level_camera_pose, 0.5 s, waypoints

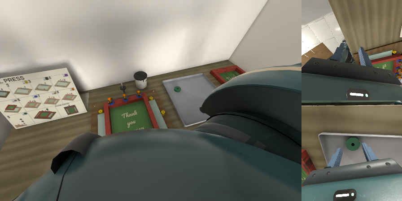R 444 513 333, 1 100 0, -85 1 -52, 61. L -449 328 -7, 0 100 -1, 24 1 97, 45. Base. Head -31 53. Camera 1365, 0 80 60, 100 0 0
R611628333501600500415501448061 L388582248500600499524501597045 B500500500 E500500

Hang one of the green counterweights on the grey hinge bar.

R610633332501600500415501448061
